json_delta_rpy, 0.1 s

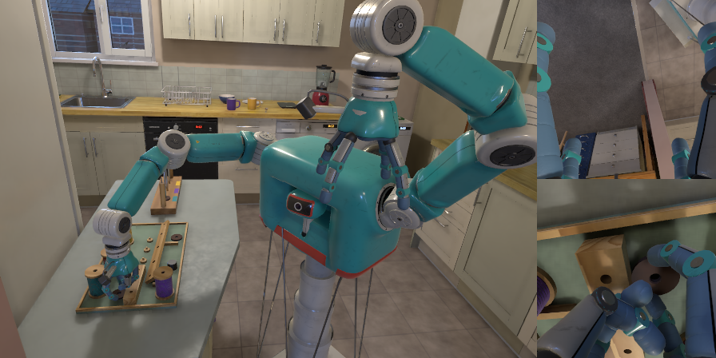R 576 -197 29, -4 4 -100, 5 -100 -4, 0, tips 0 24 81, 31 0 124, 0 32 124, 13 0 98. L 374 339 504, 0 0 -100, 0 -100 0, 126, tips 0 73 123, 73 0 123, 0 -73 123, -73 0 123. Base. Camera 783 601 703, -61 -69 -39, -76 64 5

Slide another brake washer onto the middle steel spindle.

{"right": {"position": {"x": 0.1, "y": 0.3, "z": 5.5}}}
